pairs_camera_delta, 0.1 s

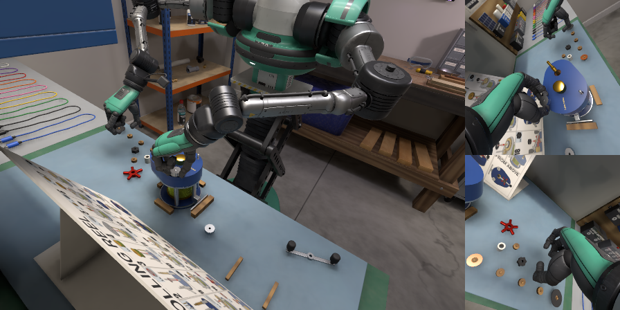R -335 -73 742, -13 79 60, -56 44 -70, 19, tips 17 24 106, 17 71 107, 7 43 74, -10 40 66, -21 39 59. L -132 36 550, -13 78 61, 95 28 -16, 16, tips 14 -32 124, 24 -63 125, 6 -63 124, -10 -40 63, -21 -39 57. Base. Camera 525, 12 -79 -60

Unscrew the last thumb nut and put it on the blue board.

R: position x=-1 y=+0 z=+0 grip=-1 thumb thumb_x=+0 thumb_y=+1 thumb_z=+1 index index_x=+0 index_y=+0 index_z=+0 middle middle_x=+0 middle_y=+0 middle_z=+0 ring ring_x=+0 ring_y=+0 ring_z=+0 little little_x=+0 little_y=+0 little_z=+0 | L: position x=+0 y=-2 z=+1 rotation rx=+2.3 ry=-16.6 rz=-11.9 grip=-15 thumb thumb_x=+3 thumb_y=-10 thumb_z=-3 index index_x=-1 index_y=+7 index_z=-2 middle middle_x=+0 middle_y=+5 middle_z=-2 ring ring_x=+0 ring_y=+0 ring_z=-2 little little_x=+1 little_y=+0 little_z=-2 | base forward=+0 left=+0 turn_left=+0.0
